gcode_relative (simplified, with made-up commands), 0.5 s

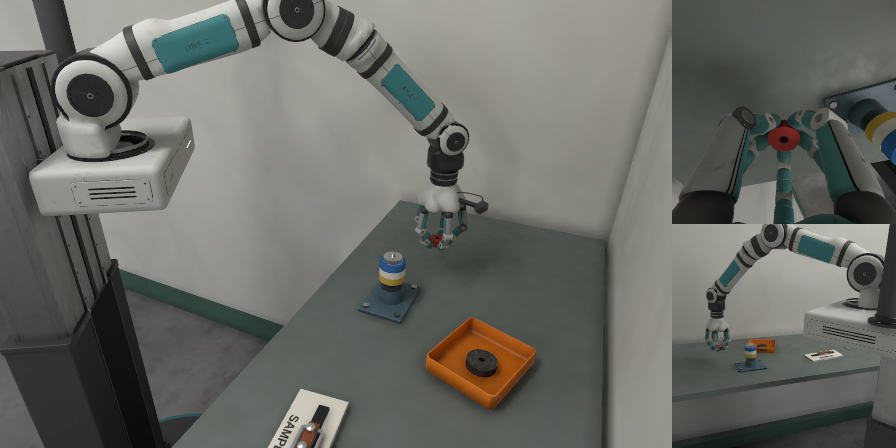R 713 86 948, 1 0 -100, -97 25 -1, 28, tips 0 -21 146, 20 -6 146, 13 18 146, -14 19 146, -21 -7 146. Base. Camera 373 -847 1501, 9 88 -47, 99 -11 -1

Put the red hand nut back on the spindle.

G91 G1 X-80.2 Y-55.4 Z64.8 A0.0 B0.0 C0.0 S13.3
M100 (middle) -1.0 -0.1 0.0
